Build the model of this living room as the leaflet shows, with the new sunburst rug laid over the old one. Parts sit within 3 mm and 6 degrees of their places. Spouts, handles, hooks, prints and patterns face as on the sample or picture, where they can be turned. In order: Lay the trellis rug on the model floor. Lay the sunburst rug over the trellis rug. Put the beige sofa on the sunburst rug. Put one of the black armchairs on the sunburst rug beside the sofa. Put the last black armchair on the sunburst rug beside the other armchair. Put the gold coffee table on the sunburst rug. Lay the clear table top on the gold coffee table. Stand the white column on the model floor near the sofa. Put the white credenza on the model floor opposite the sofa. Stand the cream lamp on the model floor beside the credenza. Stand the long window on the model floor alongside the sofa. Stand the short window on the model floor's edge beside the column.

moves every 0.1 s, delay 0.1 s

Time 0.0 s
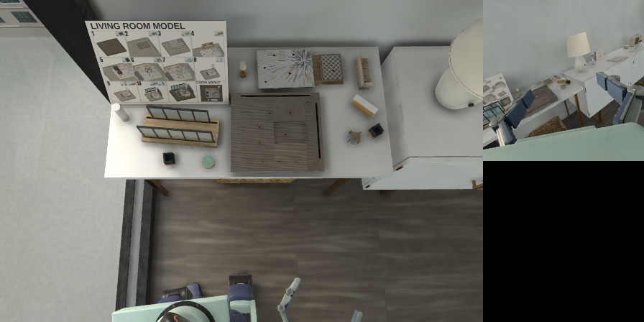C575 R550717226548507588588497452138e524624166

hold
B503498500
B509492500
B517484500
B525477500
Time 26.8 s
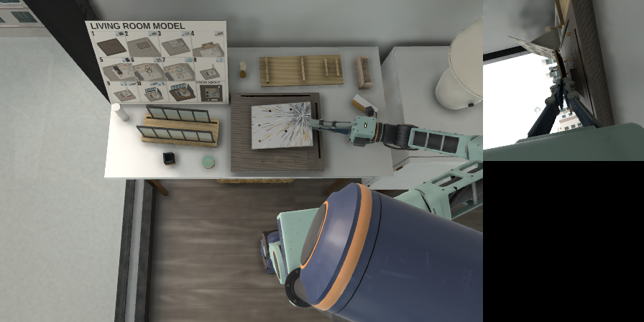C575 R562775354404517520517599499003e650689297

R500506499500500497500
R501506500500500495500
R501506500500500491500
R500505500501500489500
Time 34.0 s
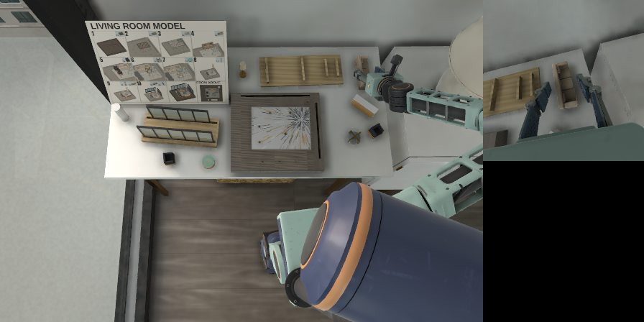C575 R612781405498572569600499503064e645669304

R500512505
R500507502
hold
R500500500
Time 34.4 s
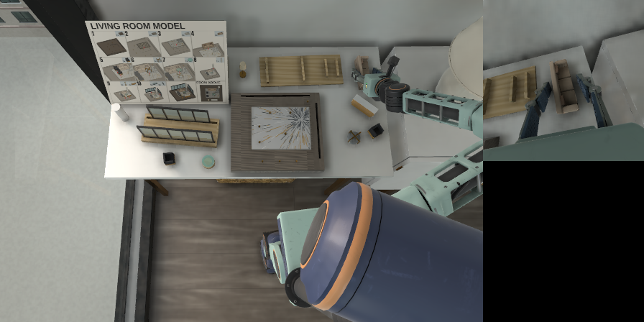C575 R612785407498572569600499503064e645672305

R500500500500500500482
hold
R500500500
hold
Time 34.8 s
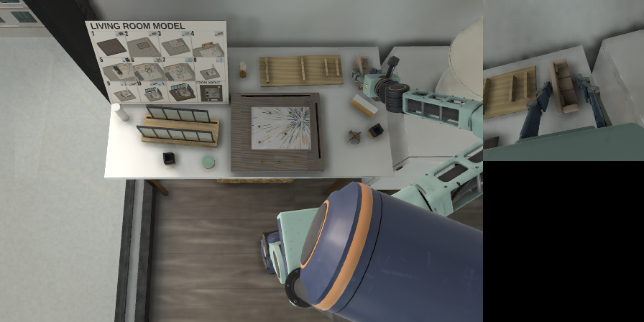C575 R612785407498572569600499503049e645672305

R500500500500500500485
hold
R500500500
hold
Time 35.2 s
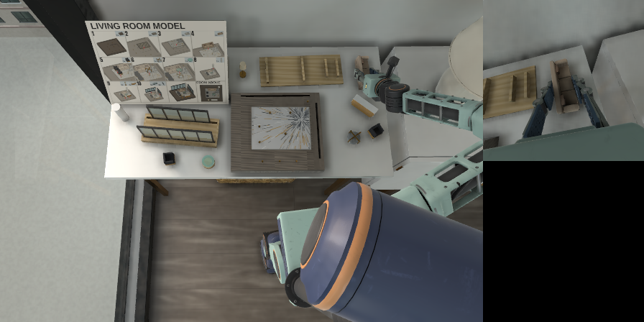C575 R612785407498572569600499503041e645672305

R500498500
R500491500
R500485500
R499488500
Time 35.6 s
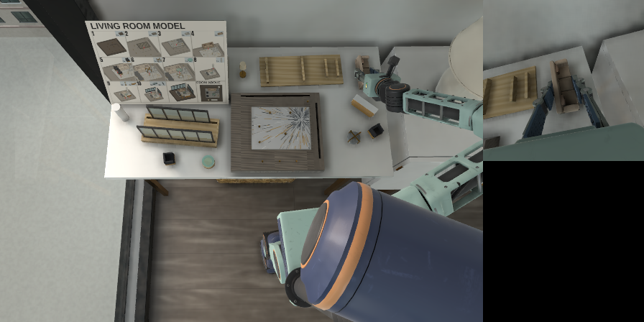C575 R612783407498572570600499503041e645671305

hold
hold
hold
R501492500
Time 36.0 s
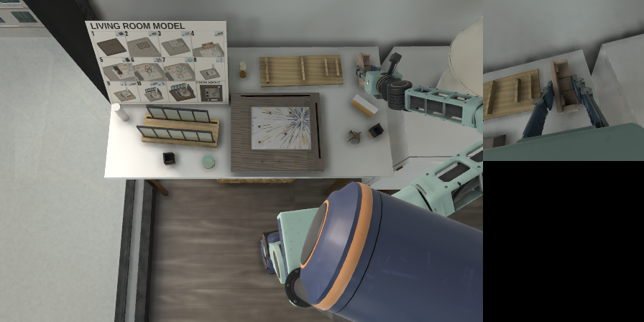C575 R612780407498572569600499503041e645668305

R500483500
R500475500
R500471500
R500474500
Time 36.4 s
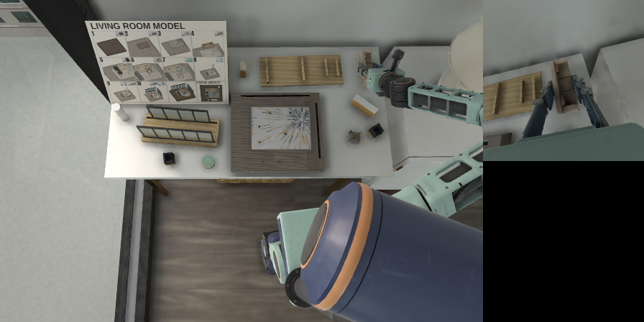C575 R612772407498572570600499503041e643658304

R500480500
R499490500
R500497500
hold
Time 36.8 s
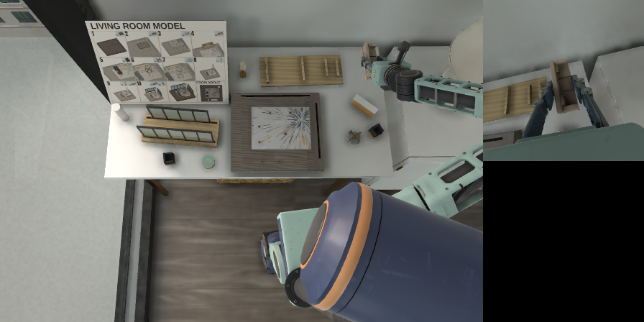C575 R612765407498572569600499503041e641652303

hold
hold
B499502500
B497506500
B495510500
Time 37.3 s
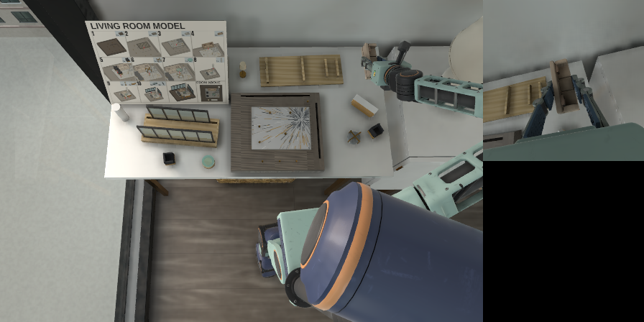C575 R612765407498572570600499503041e641653303

B493513500
B491516500
B490520500
B488524499
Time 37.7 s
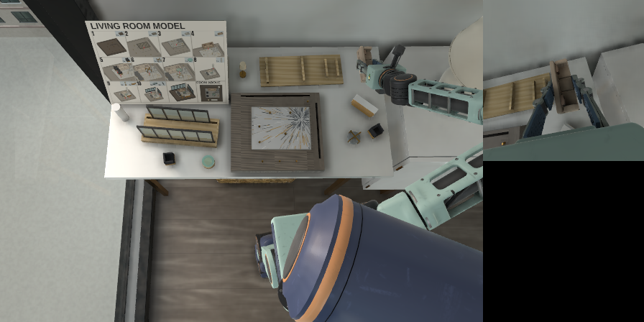C575 R606765403498572570600499503041e634653298

B486527499
B485529500
B484531500
B483533500
